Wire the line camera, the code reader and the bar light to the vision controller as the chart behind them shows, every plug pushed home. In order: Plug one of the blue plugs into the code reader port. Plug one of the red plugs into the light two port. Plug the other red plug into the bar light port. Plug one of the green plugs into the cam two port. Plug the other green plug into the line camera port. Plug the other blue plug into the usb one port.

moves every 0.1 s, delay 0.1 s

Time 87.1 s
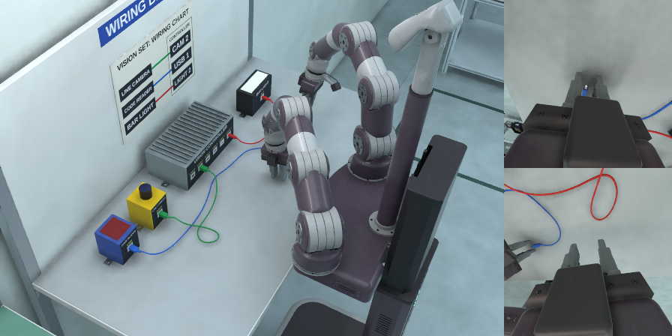C545 R556842664486599496548510587038e581740616 L533872607512599494412514545024e536765563

L500499498500500500495
hold
hold
hold
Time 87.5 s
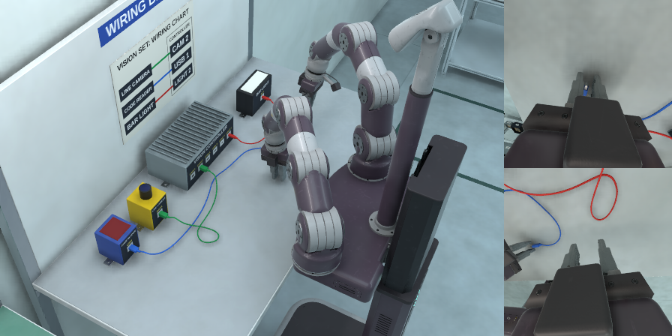C545 R556842664486599496548510587038e581740616 L532872607512599494412514545019e536765563

L501499499500500500481
hold
hold
L500500499
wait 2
L496482499500501501500
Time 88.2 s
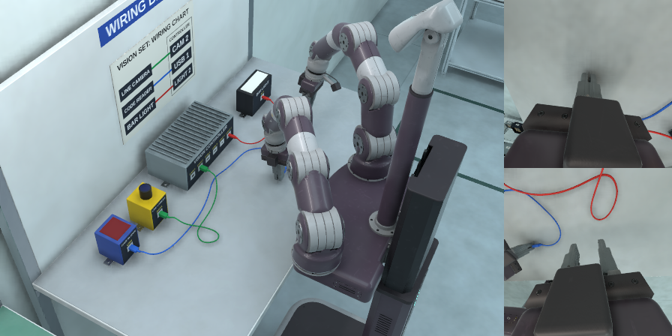C545 R556842664486599496548510587038e581740616 L533872607512599494412514545003e536765563

R498499496500501501500 L491465498501503502500
R489499483497501504500 L482458494503510505500
R479499468493500507500 L475462489505518508500
R472499458491500509500 L472476489507524511500
